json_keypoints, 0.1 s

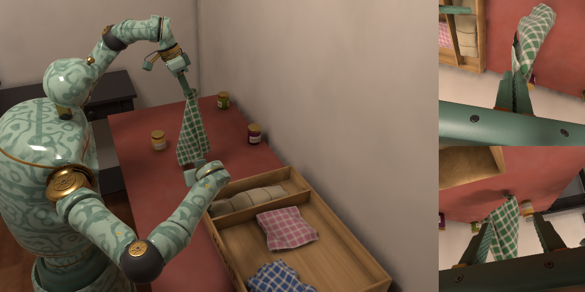R 473 -176 145, -1 81 -59, -100 -1 0, 60. L 510 5 346, 30 -17 -94, 3 99 -17, 2. Base. Camera 239 -1020 906, 28 75 -60, 93 -35 -1
{"right": {"points": [473.4, -273.0, 215.7, 512.5, -175.6, 145.2, 432.9, -176.2, 145.2]}, "left": {"points": [474.8, 24.9, 459.1, 510.6, 15.4, 344.5, 510.0, -6.2, 348.1]}, "base": [0.0, 0.0, 0.000]}

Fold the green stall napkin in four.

{"left": {"points": [474.8, 24.9, 459.2, 510.6, 14.8, 344.6, 510.0, -5.7, 348.1]}, "base": [0.2, 0.0, 0.000]}
